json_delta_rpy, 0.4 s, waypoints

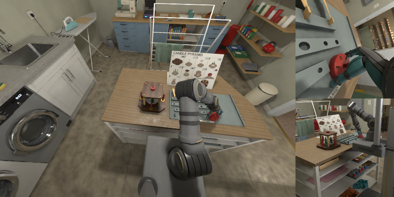R 397 -293 23, -24 -9 -97, 36 -93 0, 81, tips 13 -10 103, 20 87 105, 6 89 106. Base. Camera 12 167 710, 58 6 -81, 11 -99 0

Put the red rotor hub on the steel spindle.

{"arm": {"position": {"x": -1.1, "y": 0.2, "z": -0.2}, "grip": 0.92, "thumb": {"thumb_x": 0.0, "thumb_y": 4.9, "thumb_z": 1.1}, "index": {"index_x": -0.1, "index_y": -2.0, "index_z": 0.4}, "middle": {"middle_x": 0.0, "middle_y": -7.5, "middle_z": 0.0}}, "base": {"forward": 0.0, "left": -0.1, "turn_left": 0.0}}
